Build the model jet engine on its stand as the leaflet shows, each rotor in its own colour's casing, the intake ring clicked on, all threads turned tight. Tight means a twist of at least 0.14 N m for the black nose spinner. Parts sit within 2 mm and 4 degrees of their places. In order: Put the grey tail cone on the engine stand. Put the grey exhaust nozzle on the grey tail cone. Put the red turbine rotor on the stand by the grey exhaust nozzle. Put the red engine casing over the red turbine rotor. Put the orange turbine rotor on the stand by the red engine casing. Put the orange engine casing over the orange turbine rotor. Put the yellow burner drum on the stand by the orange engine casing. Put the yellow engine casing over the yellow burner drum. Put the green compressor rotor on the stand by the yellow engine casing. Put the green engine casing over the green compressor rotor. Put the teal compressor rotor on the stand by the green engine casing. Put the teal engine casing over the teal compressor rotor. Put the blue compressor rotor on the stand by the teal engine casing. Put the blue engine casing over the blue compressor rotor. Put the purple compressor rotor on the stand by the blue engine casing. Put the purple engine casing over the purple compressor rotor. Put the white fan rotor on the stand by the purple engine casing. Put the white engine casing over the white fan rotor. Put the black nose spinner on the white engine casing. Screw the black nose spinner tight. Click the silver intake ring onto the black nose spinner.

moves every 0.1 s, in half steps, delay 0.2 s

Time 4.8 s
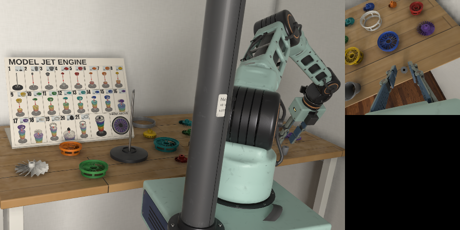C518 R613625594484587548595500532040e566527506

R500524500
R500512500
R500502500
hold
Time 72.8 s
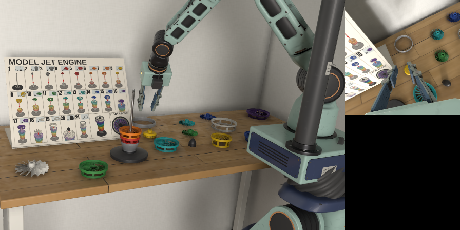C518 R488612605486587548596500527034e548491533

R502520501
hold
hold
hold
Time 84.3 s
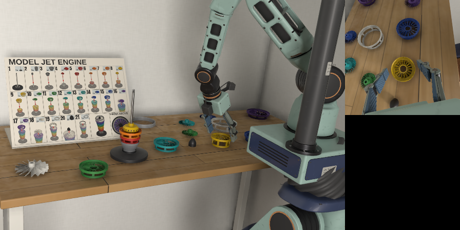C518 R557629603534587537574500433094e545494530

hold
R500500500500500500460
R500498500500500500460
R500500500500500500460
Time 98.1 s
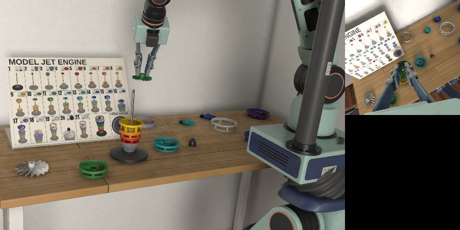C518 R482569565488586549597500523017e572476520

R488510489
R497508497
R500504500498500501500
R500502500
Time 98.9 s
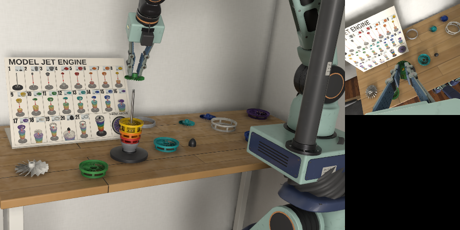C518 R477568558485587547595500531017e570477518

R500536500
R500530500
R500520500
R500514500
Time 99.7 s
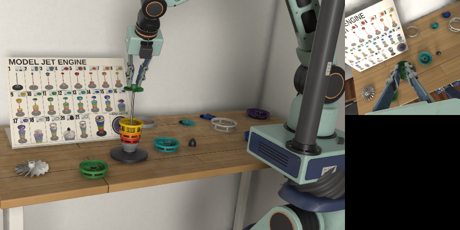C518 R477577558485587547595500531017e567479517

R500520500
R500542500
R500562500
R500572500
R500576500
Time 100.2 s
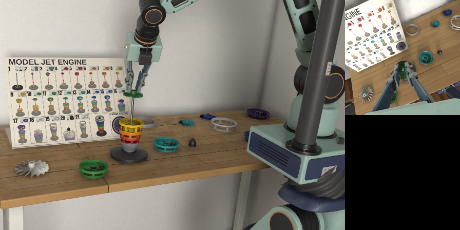C518 R477583558485587548595500530017e565480516

R499570498
R500556500
R500536500
R500524500
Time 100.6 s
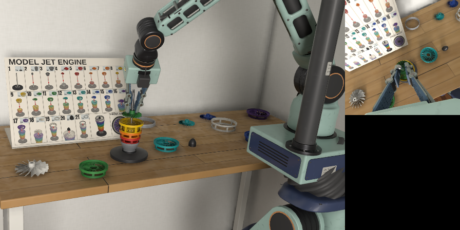C518 R477599558485587548595500530017e558485514

R500516500
R500508500
R500502500500500500517
hold
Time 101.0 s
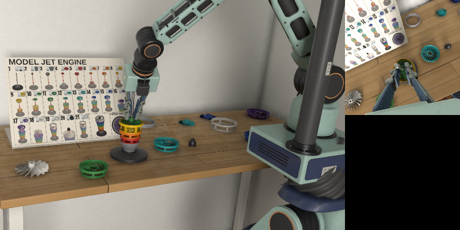C518 R477604558485587547595500531017e555488512

R500502500
hold
hold
hold
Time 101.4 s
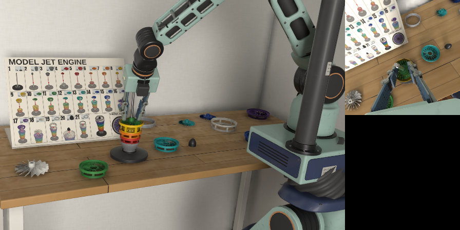C518 R477604558485587547595500531034e554488512

R505478488
R507456475
R507442458500498500500
R499444446500494500540
R478476431500488500540
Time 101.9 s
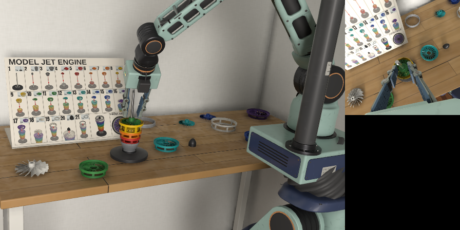C518 R478599555485587547595500531034e558485512

R460518426500480500540e482520468
R446550430502476499540
R442564436502476499540
R440570438500476500528
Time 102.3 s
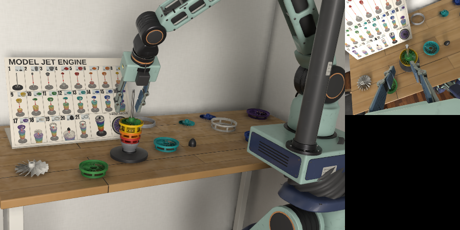C518 R475593544481587546593501537051e561485508

R443572440498474501500
R450570448499476502500
R459568458499482502500
R473556472498488501500
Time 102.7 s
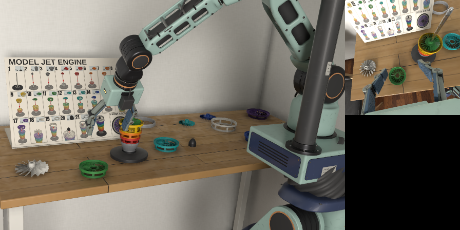C518 R461609528473587542583499555100e550495502

R488540487
R494520495
R498506499501498502500
hold
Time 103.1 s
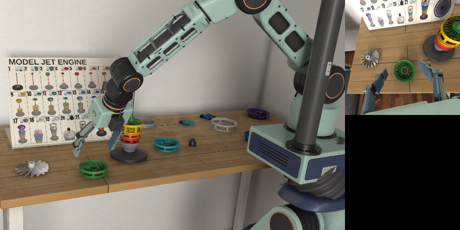C518 R455621521469587539578500563100e543504498

hold
R502514499
R506530498
R506538500
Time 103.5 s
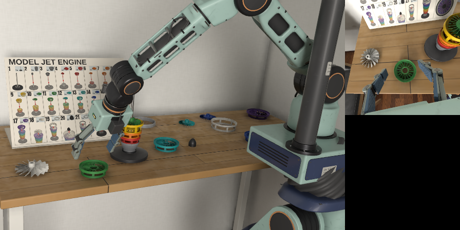C518 R455622521468586539577500563100e543504498

R502534501
R500530500
R500524500
R500514500
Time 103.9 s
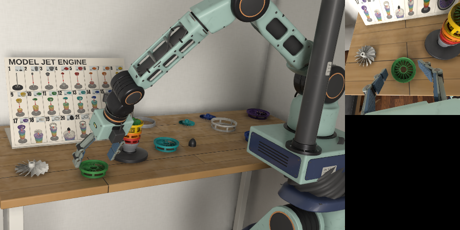C518 R456629521468586539577500563100e541508496

hold
hold
R500500500500500500460
R500500500500500500460
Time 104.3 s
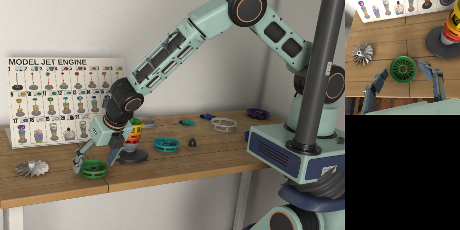C518 R455633521468586539577500563100e540510495

R500500500500500500460
R500500500500500500460
R500500500500500500490
R500500500500500500490
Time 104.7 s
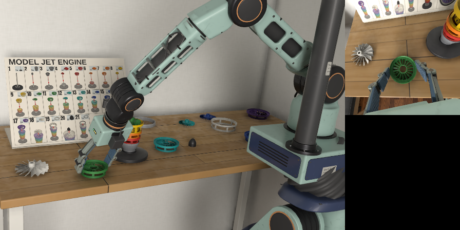C518 R455633521468586539577500563082e540510495

R500500500500500500490
hold
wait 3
R501476502
R503450503
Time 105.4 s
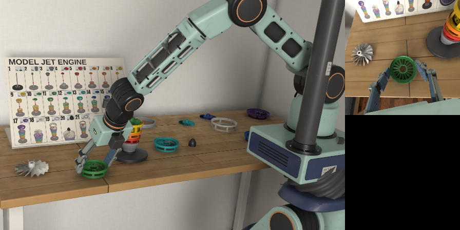C518 R455633521468586539577500563082e540510495

R507428508500502500500
R509418518
R514412527499504498500
R520408534499506498500
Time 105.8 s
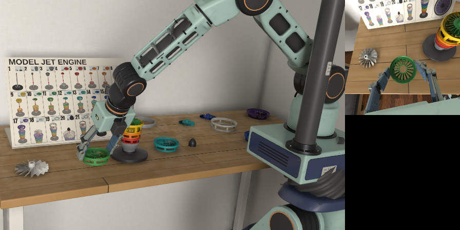C518 R456621522468586539578500563082e544504497

R524408539500506500500
R525408543502506499500
R525408545502506499500
R525410543499506498500
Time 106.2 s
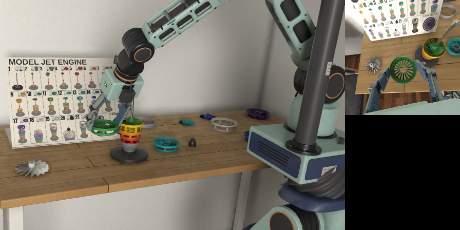C518 R461600530469586540580501560082e553491505

R525408545499508498500
R528408546500508500500
R529412550502506499500
R533418557502508499500
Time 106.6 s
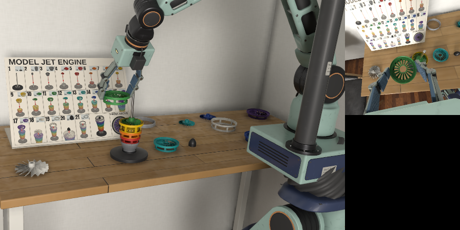C518 R467580540472587541583501556082e564481513

R535438563500510500500
R537464562500508500500
R527494549502506499500
R514516525
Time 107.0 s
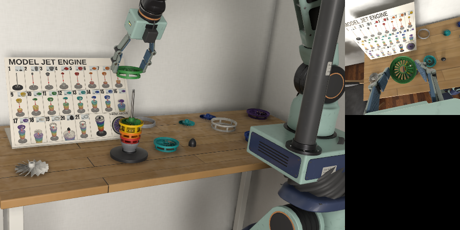C518 R473565551473587542585501552082e575475520

R505520509
R503512503
R500504500
R500502500
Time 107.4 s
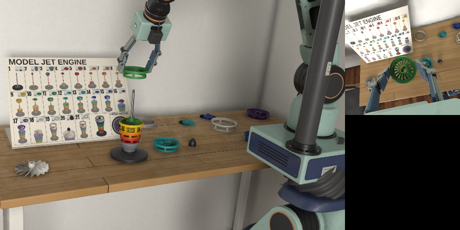C518 R477566558475586544587500550082e577474522

hold
hold
hold
R498518501
R498538501
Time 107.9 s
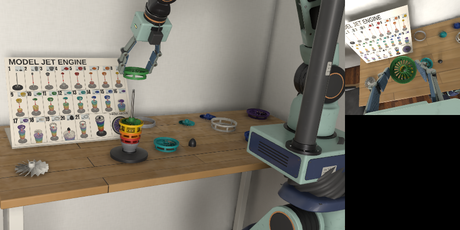C518 R477567558474586544587500550082e577474522

R500554500
R499562498
R499574498
R500584500
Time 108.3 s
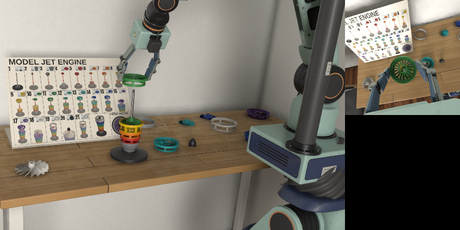C518 R477574558475586544587500550082e574475521

R500584500
R500576500
R500560500
R502544499
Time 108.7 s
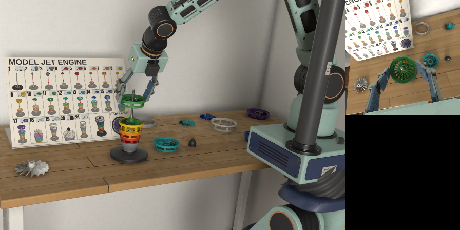C518 R477592558475586544587500550082e565480517

R501526498
R499516498
R500514500
R500512500
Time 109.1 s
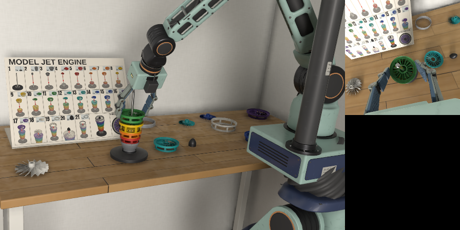C518 R477602558475586544587500550082e560483515

R500506500
hold
hold
R500502500500500500518
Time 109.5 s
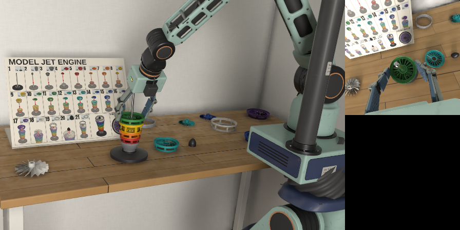C518 R477604558475586544587500550082e559484514

hold
hold
hold
hold
hold
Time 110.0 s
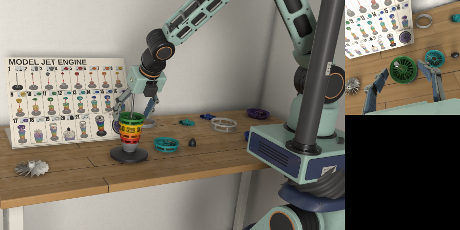C518 R477604558475586544587500550100e558485514

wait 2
R503476495
R507452490
R511432486500502500500
R510424493
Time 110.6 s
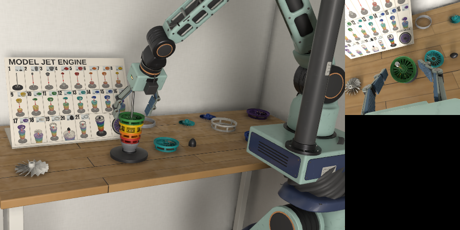C518 R478601557474586544586500550100e560484515

R507422519500506500500
R507432552500512500500
R503456580499516498500
R501480596499518498460
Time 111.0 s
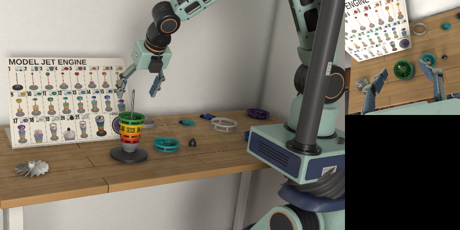C518 R480584559476586545588501547100e570477518

R505496603500520500460
R514504604500520500460
R524512603502520499460
R529520600502520501460
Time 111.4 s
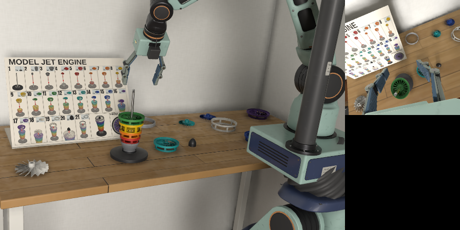C518 R481580580483587547594500534086e568478524

R537526593501520502468
R546530589500520500500
R550538586500520500500
R552542579502518499500
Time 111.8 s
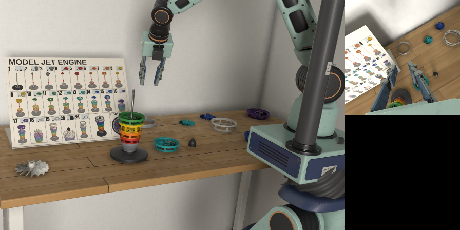C518 R487584599490587549598500521038e562480530

R556544578502518501500
R557544575501518502500
R557546575500518500500
R558546577500520500500
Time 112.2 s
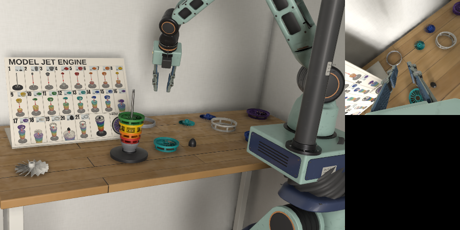C518 R500595619497586550600500505034e558484536

R557546575500520500500
R557544575500518500500
R560546576502518499500
R557546575502518499500
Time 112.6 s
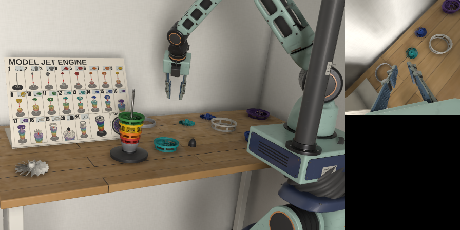C518 R513605636505587549599500490034e552489545

R548548565500516500500
R541550555501512502500
R527544534501508502500
R513534515
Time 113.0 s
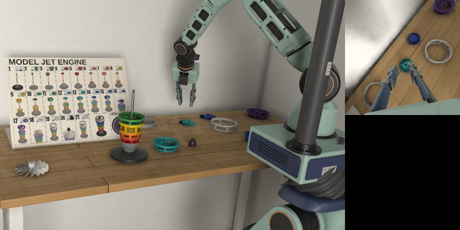C518 R523614649511587548598500478034e548497557

R504520505502502499500
hold
hold
hold
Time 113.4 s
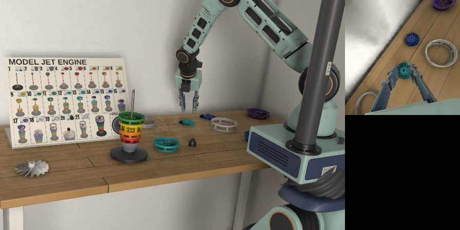C518 R527622655513587548597500474034e545502562

R500514500
R498530501
R498538501
R498536501
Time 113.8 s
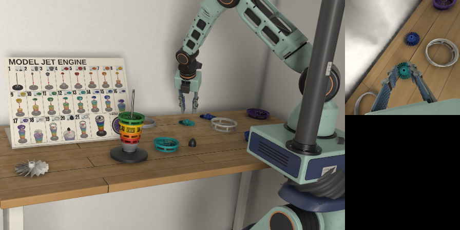C518 R527624654513586549597500474034e544503562

R498530501
R500522500
R499514498
hold
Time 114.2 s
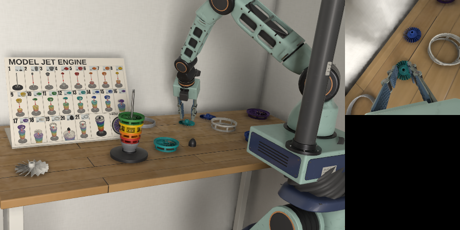C518 R527631655513586549597500474034e541508563

hold
R500498500500500500466
hold
hold
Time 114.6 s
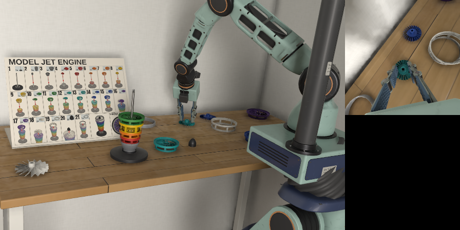C518 R527632654513586549597500474034e540509563

hold
hold
hold
hold
